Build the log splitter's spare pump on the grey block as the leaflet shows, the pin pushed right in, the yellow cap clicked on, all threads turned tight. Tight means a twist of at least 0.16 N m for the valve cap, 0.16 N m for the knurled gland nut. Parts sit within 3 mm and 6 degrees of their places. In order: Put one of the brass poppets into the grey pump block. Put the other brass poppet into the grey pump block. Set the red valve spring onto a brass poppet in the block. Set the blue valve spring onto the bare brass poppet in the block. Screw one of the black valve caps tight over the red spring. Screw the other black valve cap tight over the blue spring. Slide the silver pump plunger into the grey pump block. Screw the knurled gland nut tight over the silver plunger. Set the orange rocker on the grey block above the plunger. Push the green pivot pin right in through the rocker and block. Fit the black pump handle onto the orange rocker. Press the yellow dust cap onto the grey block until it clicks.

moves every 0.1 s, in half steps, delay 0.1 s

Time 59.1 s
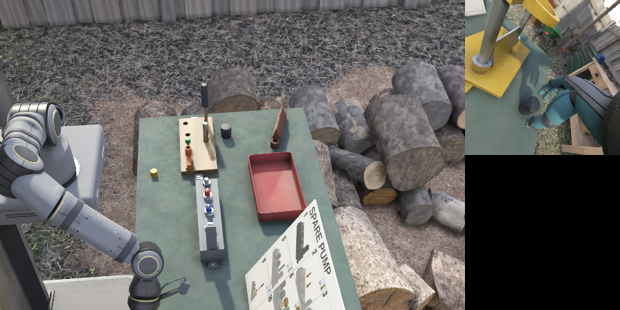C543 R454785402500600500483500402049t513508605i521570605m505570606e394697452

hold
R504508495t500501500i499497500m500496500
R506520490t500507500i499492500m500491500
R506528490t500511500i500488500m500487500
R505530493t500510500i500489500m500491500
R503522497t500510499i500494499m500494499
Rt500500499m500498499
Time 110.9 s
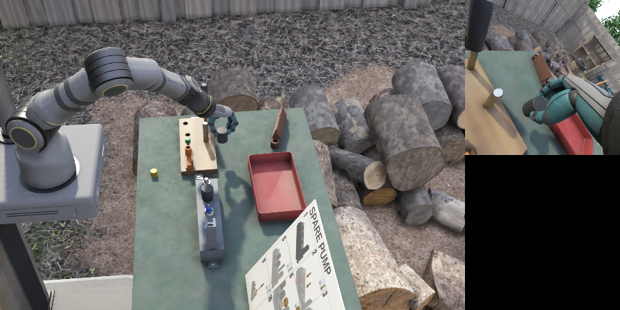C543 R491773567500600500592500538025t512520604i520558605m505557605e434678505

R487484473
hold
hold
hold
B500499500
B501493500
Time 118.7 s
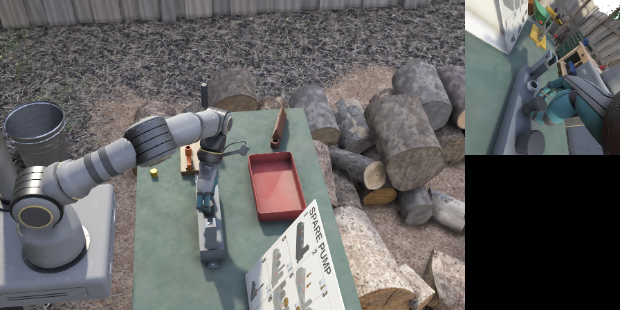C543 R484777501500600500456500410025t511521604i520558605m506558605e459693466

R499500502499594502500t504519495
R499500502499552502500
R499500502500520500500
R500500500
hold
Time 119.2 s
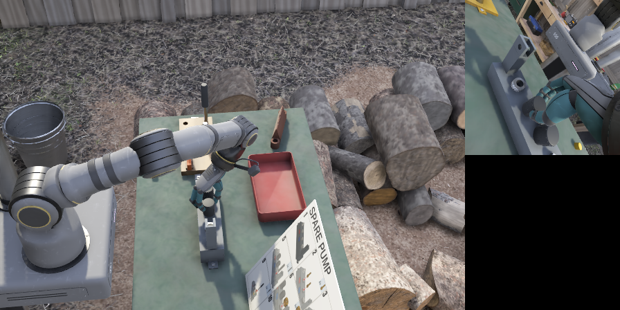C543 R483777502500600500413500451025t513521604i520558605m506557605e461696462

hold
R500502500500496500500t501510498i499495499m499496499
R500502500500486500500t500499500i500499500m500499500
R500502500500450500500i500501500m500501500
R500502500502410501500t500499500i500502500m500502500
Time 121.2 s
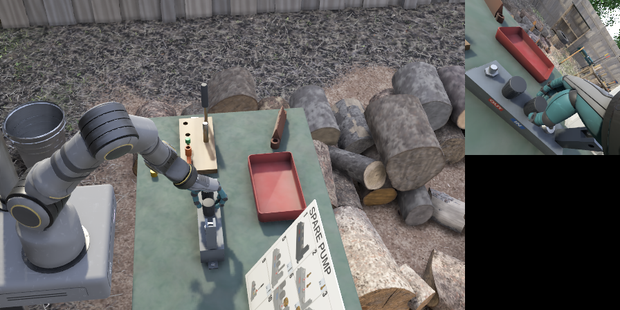C543 R483777502500600500599500514033t513516604i521562606m506562605e444670448

hold
R503498499500500500500
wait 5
R502500501
Re505506493
hold
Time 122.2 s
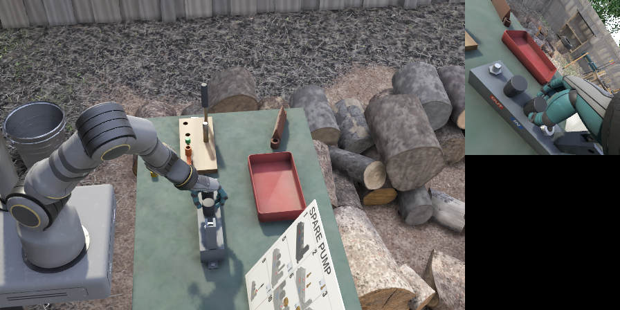C543 R483777502500600500598500518033t513516604i521562606m506562605e443669447

hold
R501500498
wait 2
Rt500505500i499494500m500495500
R501500498500502500500
R501500498500504500500t500505500i500494500m500495500
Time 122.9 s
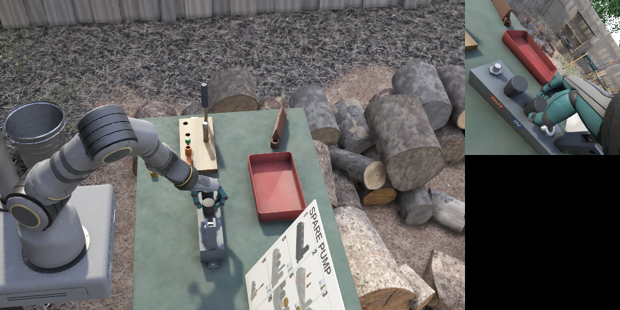C543 R483777502500600500598500518031t513517604i520561606m506561605e444670447

R501500498500506500500i500498499m499498499
R501500498500510500500t501511497i499495498m499495498
R500500500500520500500t501518495i499492498m499492497
R500500500500554500500t501519494i499491498m500491497
R503498499500592500500t502519495i499490498m500490497
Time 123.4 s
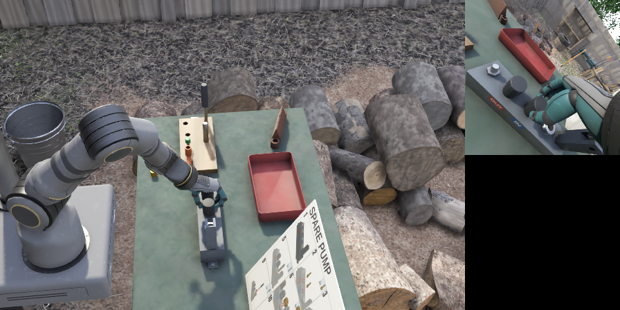C543 R483778502500600500599500512025t513520604i520557605m505558605e444670448

R501498498500620500500e539540558
R501498498498632499500m500491497
R498500499497636501500
R498500499497636501500
R497500501499636502500t503518495i498493498m500493497
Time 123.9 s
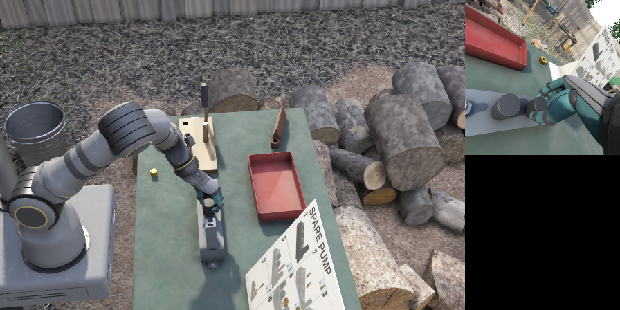C543 R484777502500600501579500439024t512520605i521556605m505558605e451678458

R497498501499636502500t503517496
R497498501499636502500t503516496e530562526
R497498501497636501500t503516495m499491497
R497498501498636499500t503517495i498490497
R499498502500634500500
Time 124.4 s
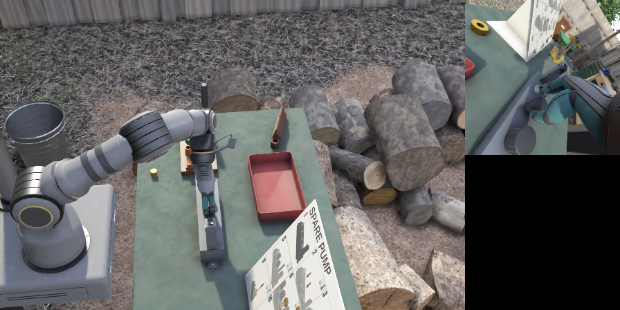C543 R484778501500600500493500400025t513521604i520558606m506559605e458690466

R499498502500634500500t501517495i498489497m500490497
R499498502500628500500
R499498502499592502500
R499498502500552500500
R499498502502518501500
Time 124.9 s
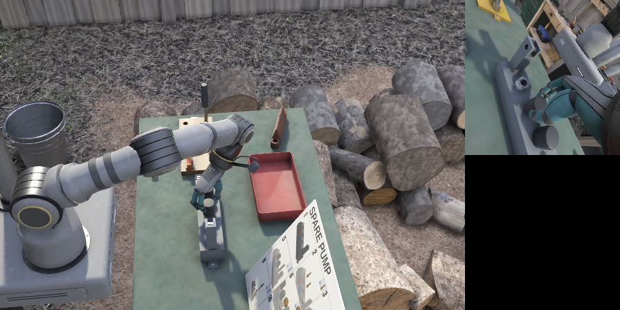C543 R484778501500600499417500445024t515521604i520558606m505558605e461697463

hold
Rt499518495
hold
R500498500500500500500
hold
hold
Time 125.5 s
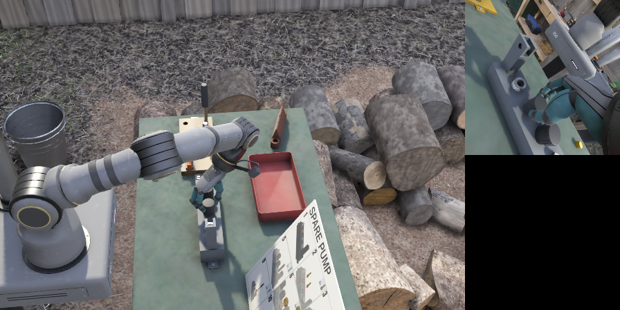C543 R484778501499600500412499452025t515521604i520558606m505558605e462697462

Rt498518495i499489497
Rt499511497i499493498m500494498
R499498502501494498500t500502500i500499500m500499500
R499498502503474499500t500499500i499501500m500501500
R499500502503434499500t500499500i499502500m500502500
R499500502503396499500t499498500i499502500m500502500
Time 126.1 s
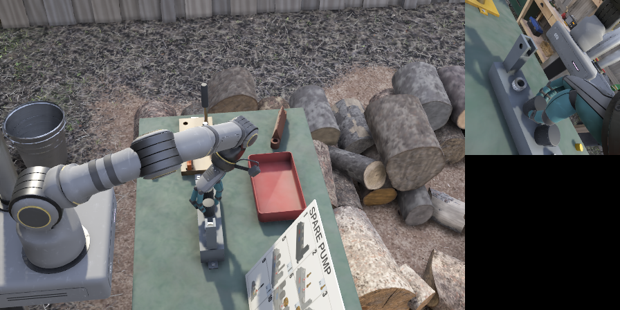C543 R484778502500600500415499447028t515519605i520560606m505559606e462697462

R500500500501372498500t499498500i500502500m500502500
R501498498501364498500t500497500i500502500m500502500
R501498498500362500500t500498500
R501498498500360500500i500501500
R501498498500360500500t499500500
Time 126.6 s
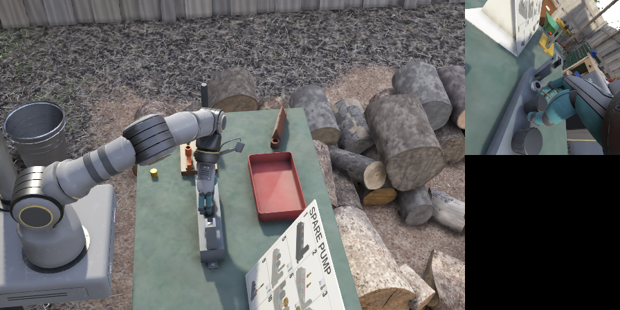C543 R484778502500600500490500401034t514516605i520563606m505562606e458691466

R501498498500362500500i500500499
R499498497500362500500
R499500497502362501500t499500500i500499500e466442447
R499498497502362501500
R499498497502364501500
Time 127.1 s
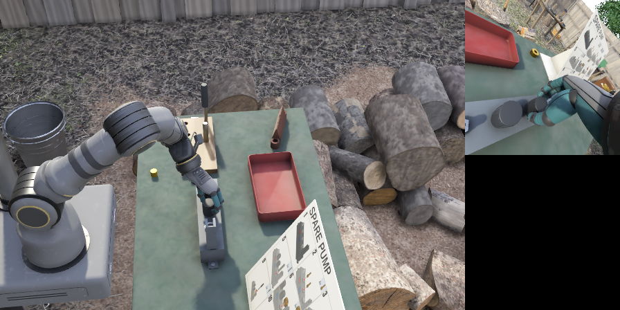C543 R484778502500600500578500438034t513516605i520563605m505562606e452679460

R501498498501364498500
R498500499501378498500e461464438
R497500497500418500500
hold
hold
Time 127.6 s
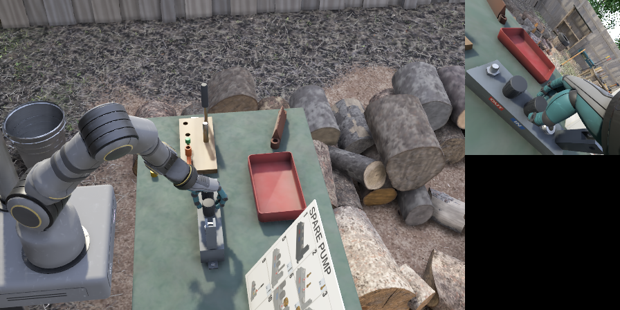C543 R483778502500600499599500516033t513516605i520562606m505562606e444670448

hold
hold
R502498501502502501500t500505500i500495500m500495500
Rt500506500i500494500m500494500
R502500501500504500500i500494500m500494500
R503500499500506500500t500504499i500498499m500498499
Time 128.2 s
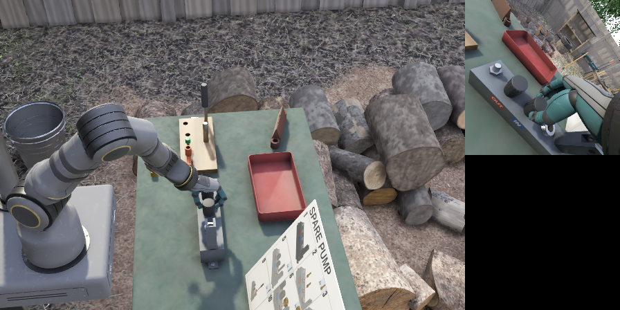C543 R483778502500600500598500518028t513519605i520558606m505559606e444670447

R501500498500510500500t501512497i500495498m500496498
R501500498500520500500t501519494i499492497m500493496
R501500498500554500500t502519494m500492497
R503498499500592500500t502520494i499491498m500490497e531528544
R501498498500620500500
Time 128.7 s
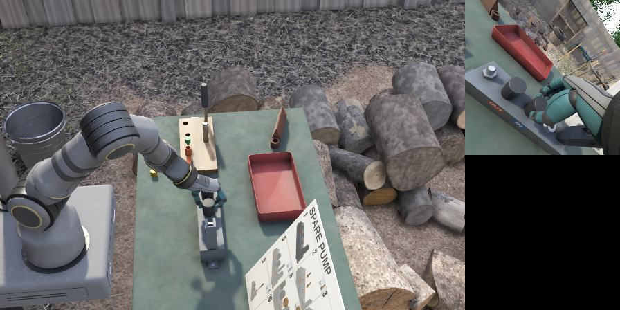C543 R484778502500600500600500499025t513520604i520557605m506558605e445670449

R501498498498632499500m499491497
R498498499497636501500
R498498499497638501500
R498500499497638501500e537564546
R497498501497636501500
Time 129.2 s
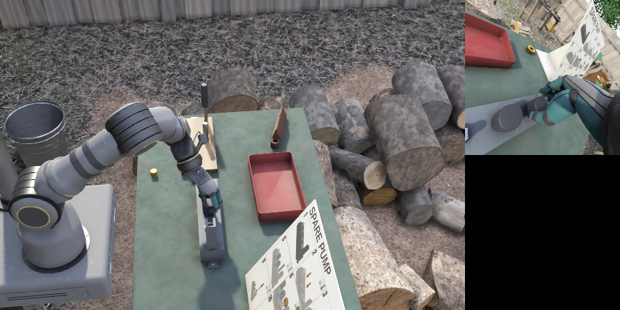C543 R484778502500600501558500418025t512520604i521557605m505558605e453680461

R497498501499634502500
R497498501500634500500
R497498501500636500500
R497498501500636500500
R497498501499636502500t502518495i498489497m500489496
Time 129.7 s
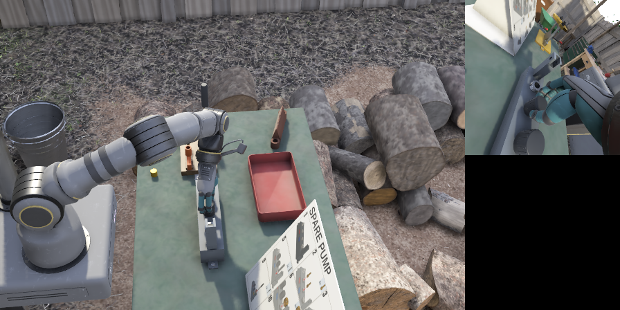C543 R484778501500600500464500407025t513521604i521558605m505559605e459692467

R499498502500628500500
R499498502500592500500
R499498502500550500500
hold
hold
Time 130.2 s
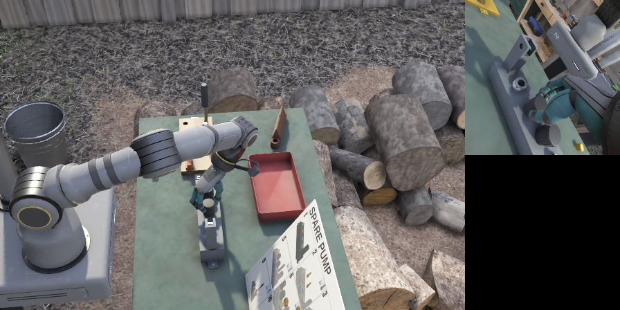C543 R484778501500600499413500451025t515521604i521558605m506558605e461697463

hold
R500498500500500500500
hold
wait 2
R499498502503496499500t499516495i498491497m499492497
R499498502503486499500t500507498i499496499m500497499
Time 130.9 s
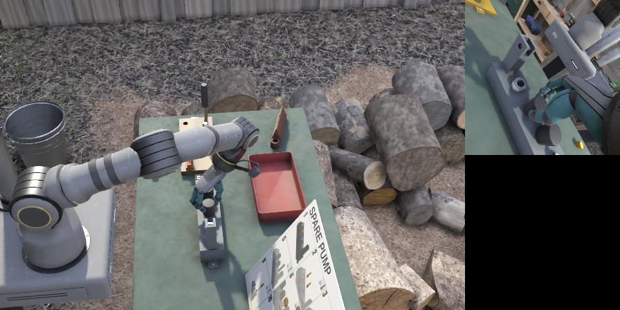C543 R484778501500600499412499452025t515521604i521558605m506558605e462697462

R499498502503448499500t500499500i500501500m500501500
R499498502503408499500t500499500i500501500
R499500502503376499500t499498500i500501500m500502500
R501500498503364499500t499498500i500501500m500502500
R501500498500360500500t500497500i500502500m500503500
